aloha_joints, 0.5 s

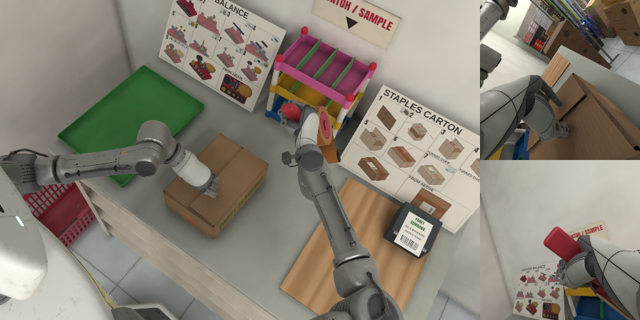R joints 53 39 -60 88 139 7 -21, 742 26 1149, 17 91 -38, 88 3 47, 0, tips 23 66 112, 22 41 77, 6 36 75, -10 33 72. L joints 12 29 -36 116 46 -63 -46, 515 87 942, 32 -7 -95, -4 100 -8, 25, tips 14 -23 133, 16 -81 135, 7 -47 78, -11 -44 70. Torso joints 928. Base. Camera 123 -284 2024, 42 28 -86, 64 -76 6
[0.212, 0.505, -0.634, 2.030, 0.804, -1.091, -0.808, 0.24, 0.014, -0.023, 0.133, 0.016, -0.081, 0.135, 0.007, -0.047, 0.078, -0.011, -0.044, 0.070, 0.923, 0.674, -1.047, 1.542, 2.419, 0.123, -0.372, 0.00, 0.023, 0.066, 0.112, 0.022, 0.041, 0.077, 0.006, 0.036, 0.075, -0.010, 0.033, 0.072, 0.928, 0.000, 0.000, 0.000]

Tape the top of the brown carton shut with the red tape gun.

[0.210, 0.505, -0.636, 2.017, 0.807, -1.085, -0.818, 0.28, 0.013, -0.019, 0.134, 0.016, -0.083, 0.135, 0.007, -0.047, 0.079, -0.011, -0.044, 0.070, 0.812, 0.245, -0.823, 1.400, 2.335, 0.568, -0.279, 0.00, 0.027, 0.081, 0.097, 0.023, 0.050, 0.058, 0.008, 0.047, 0.065, -0.010, 0.045, 0.052, 0.927, 0.000, 0.000, 0.000]
